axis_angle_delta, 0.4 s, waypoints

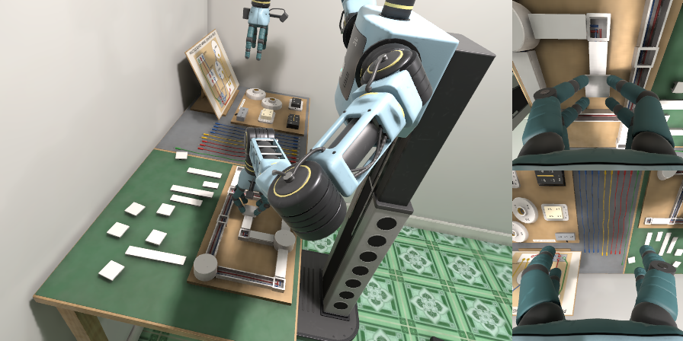R 391 -265 361, 0 0 -100, 0 100 0, 112, tips 19 -66 131, 19 66 131, -19 66 131, -19 -66 131. L 306 172 55, 0 0 -100, 100 -1 0, 23, tips 19 20 131, 19 -20 130, -19 -20 130, -19 20 130. Base. Camera 261 776 658, 6 -79 -62, -98 -15 10

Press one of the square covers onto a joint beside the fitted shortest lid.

right position: 0.0 0.0 0.0; rotation: 0.09 -0.94 -0.32 0.1
left position: 0.0 0.0 -0.9; rotation: 0.06 -0.01 1.00 0.5; gripper: 1.7; thumb: 0.0 -0.2 0.0; index: 0.0 0.3 0.0; middle: 0.0 0.3 0.0; ring: 0.0 -0.3 0.0
base: 0.0 0.0 0.0
